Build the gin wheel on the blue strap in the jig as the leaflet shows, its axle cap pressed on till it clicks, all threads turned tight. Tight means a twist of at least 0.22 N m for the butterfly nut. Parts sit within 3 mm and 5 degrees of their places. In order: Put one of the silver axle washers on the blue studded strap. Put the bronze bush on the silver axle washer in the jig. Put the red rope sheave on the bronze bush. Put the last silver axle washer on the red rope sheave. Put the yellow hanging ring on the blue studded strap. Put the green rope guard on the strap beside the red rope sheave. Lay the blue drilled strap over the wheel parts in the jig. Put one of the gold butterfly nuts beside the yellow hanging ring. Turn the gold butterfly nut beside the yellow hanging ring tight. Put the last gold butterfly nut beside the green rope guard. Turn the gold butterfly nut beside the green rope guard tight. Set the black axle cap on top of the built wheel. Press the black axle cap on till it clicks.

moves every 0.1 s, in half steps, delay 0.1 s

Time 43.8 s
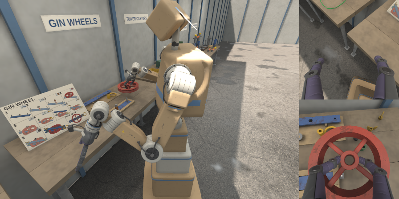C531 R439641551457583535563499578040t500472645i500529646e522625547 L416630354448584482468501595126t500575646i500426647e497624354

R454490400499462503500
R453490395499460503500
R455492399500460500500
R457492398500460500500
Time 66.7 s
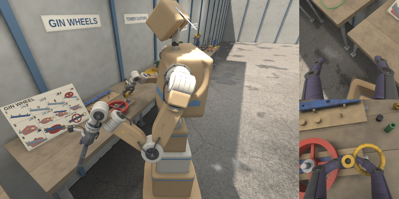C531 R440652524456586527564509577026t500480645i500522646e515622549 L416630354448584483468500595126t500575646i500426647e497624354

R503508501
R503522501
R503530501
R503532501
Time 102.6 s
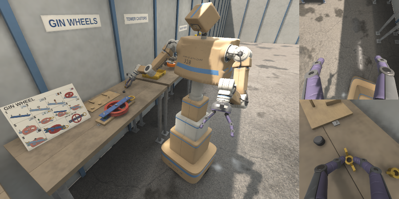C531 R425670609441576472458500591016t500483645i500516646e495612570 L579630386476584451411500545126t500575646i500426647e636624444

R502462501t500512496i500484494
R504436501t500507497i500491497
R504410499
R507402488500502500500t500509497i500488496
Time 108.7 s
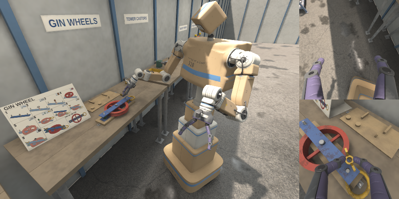C531 R433648523437576486479500598016t500484646i500517646e528624562 L547631371465584459424500565126t500575646i500426647e617624413

Rt500506498i500490497
R504496500i500490496
R516498502
R528502504
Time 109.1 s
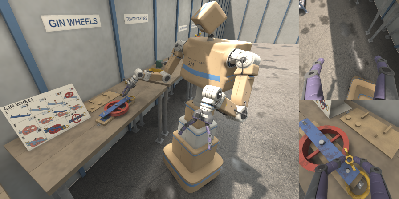C531 R434648523436576486479500598018t500483646i500517646e528624562 L547631371465584459424500565126t500575646i500426647e617624413

R534504504
R528504504
R518504502
R510504502
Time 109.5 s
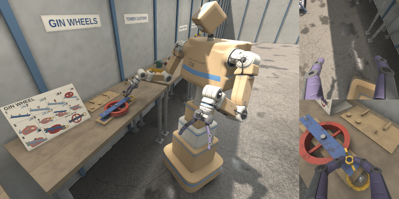C531 R439650524436576486479500598018t500483646i500517646e532626565 L547630371465584459424500565126t500575646i500426647e617624413

R506506500
R504508500
R502510502
R502508502
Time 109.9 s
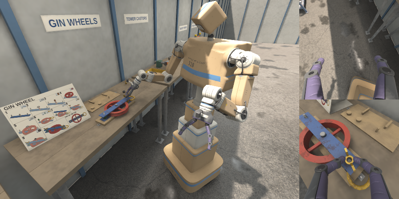C531 R440652524436576486479500598018t500483646i500517646e533627566 L547631371465584459424500565126t500575646i500426647e617624413

hold
hold
R500500498500514500500
R500500496500530498500
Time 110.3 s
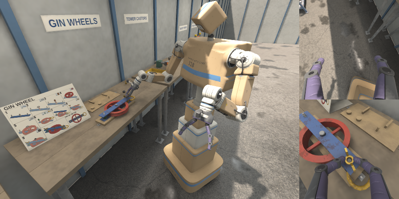C531 R440653524436576487480500598018t500483646i500517646e533627566 L547631371465584459424500565126t500575646i500426647e617624413

R502500496500538500500t500507497i500488496
R500498498500538498500t500506498i500489497
R500494500500526486500t500502500i500496499
R498490502500512472500t500498500i500501500
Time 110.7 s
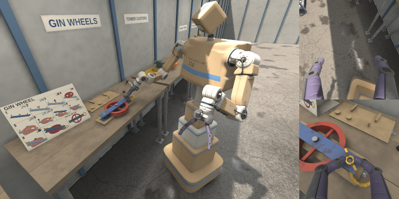C531 R440653523436577503504500600018t500484645i500518646e523621569 L547631371465584459424500565126t500575646i500426647e616624413

R498488502498502464500t500496500i500503500
R498486502498500464500t500500499i500500499
R504484498498500464500t500499500i500502500
R510482494498502464500t500493500i500506500
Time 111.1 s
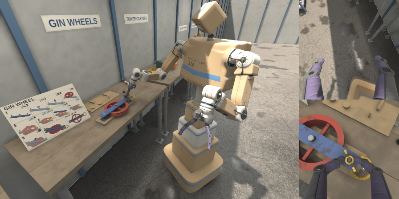C531 R440651523456590503507500600022t500482645i500520646e519618560 L547631371465584459424500565126t500575646i500426647e617624413

R520486484496500462500t500487501i500511501
R524488474496500466500t500493500i500505500
R523492456498500478500t500490500i500510500
R513496442t500495500i500504500
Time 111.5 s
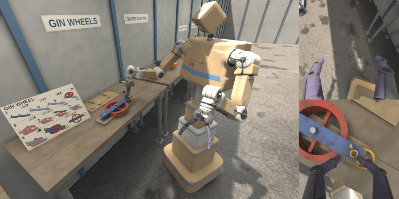C531 R444649519479598501507500600042t500471646i500530647e513611551 L547630371465584459424500565126t500575646i500426647e617624413

R489496442t500492500i500507499
R465496452
R448496479
R446496509
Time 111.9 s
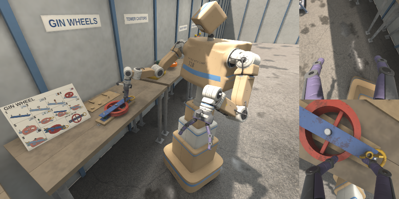C531 R440650508482598502507499600061t500463646i500541646e510603541 L547631371465584459424500565126t500575646i500426647e617624413

R459498542i500498500
R481498560i500499500
R511500564500502500500i500500501
R537500550
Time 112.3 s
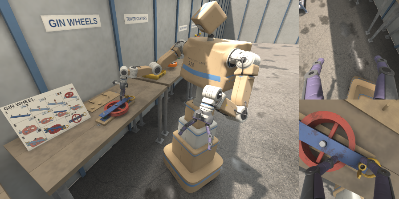C531 R433649516481598502507500600056t500462646i500535646e506597541 L547631371465584459424500565126t500575646i500426647e617624413

R558502523i500503501
R562500497500500500500
R548500469i500503500
R529500448
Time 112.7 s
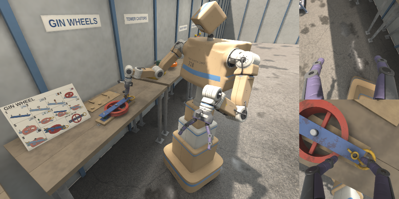C531 R443650519480598502508500600059t500462646i500538647e511608548 L547630372465584459424500565126t500575646i500426647e617624413

R497498444
R471498454i500497500
R450496477i500495500e470440464
R446496505i500493500
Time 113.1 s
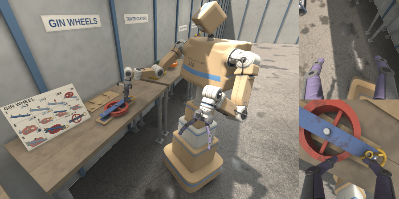C531 R441650509482598502508499600063t500462646i500542647e510603541 L547631371465584459424500565126t500575646i500426647e617624413

R456496535498500502500i500494500
R475498556
R505500560
R533500554
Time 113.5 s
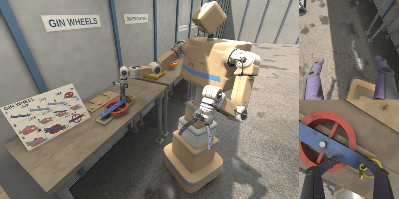C531 R433650515481598502508500600054t500462646i500532647e505597541 L547631371465584459424500565126t500575646i500426647e617624413

R554500531i500504500
R562500505i500505500
R552500471500502498500i500505500
R535498450i500504500
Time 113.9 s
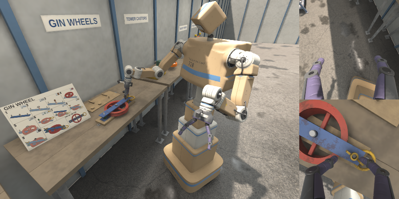C531 R442650519480598502508500600057t500462646i500536647e511608548 L547630372465584459424500565126t500575646i500426647e617624413

R503496442
R475498452i500498500
R454498473i500495500
R446496499i500493500
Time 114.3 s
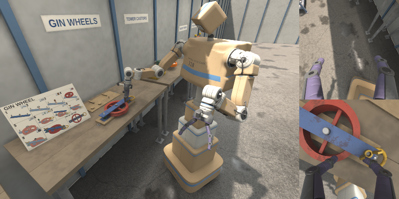C531 R441651509482598502509499600064t500462646i500543647e510604542 L547631371465584459424500565126t500575646i500426647e617624413

R454496529
R469496552i500496499
R499500560i500499500
R527500556i500502500
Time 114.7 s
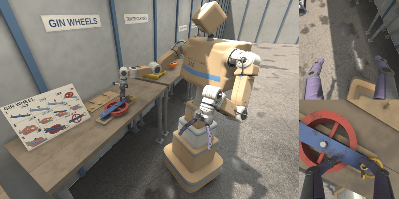C531 R433650515481598502509500600054t500462646i500533646e505596540 L547631371465584459424500565126t500575646i500426647e617624413

R550500537i500504501
R562500511500502500500i500505501
R554500479i500505501
R541500454i500504500
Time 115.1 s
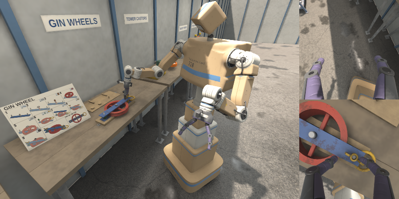C531 R442650520481598502510500600057t500462646i500536647e511608548 L547630372465584459424500565126t500575646i500426647e617624413

R511498444
R483498448
R456496465i500496500
R444496491i500494500
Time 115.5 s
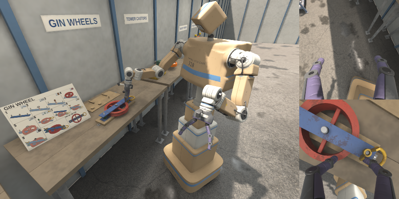C531 R442651509482598503510499599064t500462646i500543647e511605542 L547631371465584459424500565126t500575646i500426647e617624413

R450496521498500502500i500493500
R467498546i500495500
R493498560
R519500560i500501500
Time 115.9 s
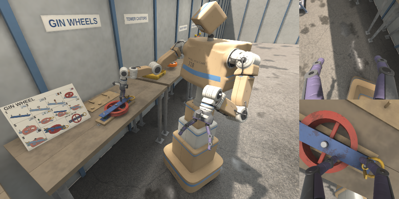C531 R433651514481598502510500599054t500462646i500533646e505596540 L547631371465584459424500565126t500575646i500426647e617624413

R545500543i500504500
R560502517i500505500
R558500485i500506500
R546500461500502498500i500505500
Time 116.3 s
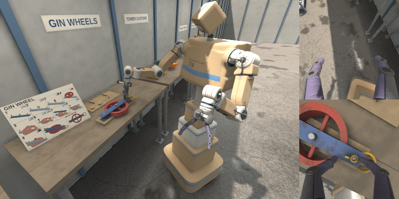C531 R441651520480598502510500599056t500462646i500535646e510607548 L547630371465584459424500565126t500575646i500426647e617624413

R517498446
R489498444
R460496462i500497500
R446496485i500494500
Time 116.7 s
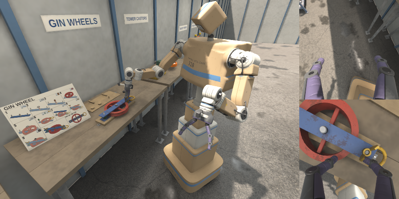C531 R442651510481598502511500599064t500462646i500543646e511605543 L547631371465584459424500565126t500575646i500426647e617624413

R448496515i500493500e468446494
R462498542i500494500
R485498560
R513500564
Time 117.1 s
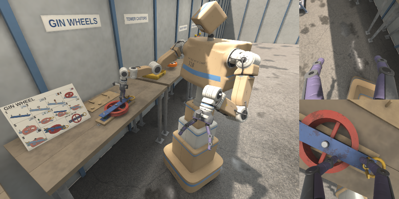C531 R432651513481598502511500599054t500462646i500533646e505595540 L547631371465584459424500565126t500575646i500426647e617624413

R535500546i500503501
R544502527i500505501
R534500512i500506501
Ri500505500
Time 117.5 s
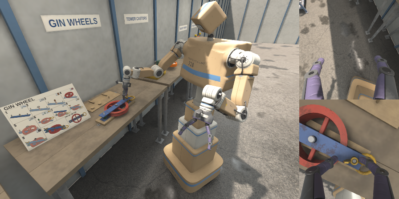C531 R438651520481598502511500599055t500462646i500534647e509605547 L547630371465584459424500565126t500575646i500426647e617624413

Ri500504500
hold
hold
hold
R506496502
